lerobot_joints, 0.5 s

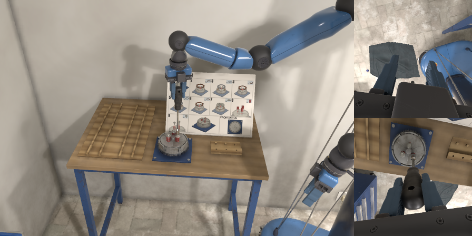R joints -2 52 58 0 -109 -102, 700 -196 295, 0 0 -100, -97 -25 0, 31. L joints 0 -37 138 0 -80 -29, 286 215 144, 34 0 -94, -45 -88 -17, 50. Torso joints 830. Base. Camera 748 906 920, -3 -83 -56, -100 4 1
{"right_j1.pos": -1.9, "right_j2.pos": 51.6, "right_j3.pos": 58.0, "right_j4.pos": -0.2, "right_j5.pos": -109.3, "right_j6.pos": -102.5, "right_grip.pos": 33, "left_j1.pos": -0.2, "left_j2.pos": -37.1, "left_j3.pos": 137.6, "left_j4.pos": -0.1, "left_j5.pos": -80.5, "left_j6.pos": -28.7, "left_grip.pos": 53, "t1.pos": 830.1, "forward.pos": 0.0, "left.pos": 0.0, "turn_left.pos": 0.0}

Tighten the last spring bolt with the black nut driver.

{"right_j1.pos": -2.0, "right_j2.pos": 52.2, "right_j3.pos": 56.7, "right_j4.pos": -0.1, "right_j5.pos": -108.8, "right_j6.pos": -137.9, "right_grip.pos": 23, "left_j1.pos": -0.2, "left_j2.pos": -37.1, "left_j3.pos": 137.6, "left_j4.pos": -0.1, "left_j5.pos": -80.5, "left_j6.pos": -28.7, "left_grip.pos": 53, "t1.pos": 830.2, "forward.pos": 0.0, "left.pos": -0.2, "turn_left.pos": 0.0}
